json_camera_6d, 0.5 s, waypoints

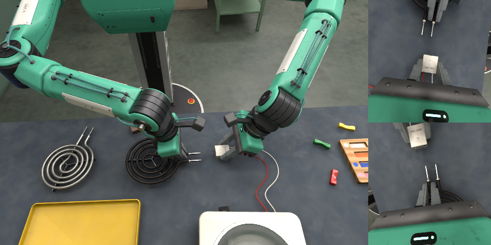R -5 88 666, 32 55 77, 4 80 -59, 7. L 115 79 674, -46 54 70, -4 -81 59, 34. Camera 614, -5 -59 -81
{"right": {"position": [-0.005, 0.088, 0.666], "rotation": [0.946, -0.223, -0.235, 0.043, 0.805, -0.592], "gripper": 0.007}, "left": {"position": [0.115, 0.079, 0.674], "rotation": [-0.885, -0.246, -0.396, -0.040, -0.807, 0.590], "gripper": 0.034}}

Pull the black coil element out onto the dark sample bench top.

{"right": {"position": [-0.007, 0.096, 0.672], "rotation": [0.948, -0.220, -0.229, 0.043, 0.803, -0.594], "gripper": 0.000}, "left": {"position": [0.115, 0.079, 0.674], "rotation": [-0.884, -0.247, -0.397, -0.039, -0.807, 0.589], "gripper": 0.001}}
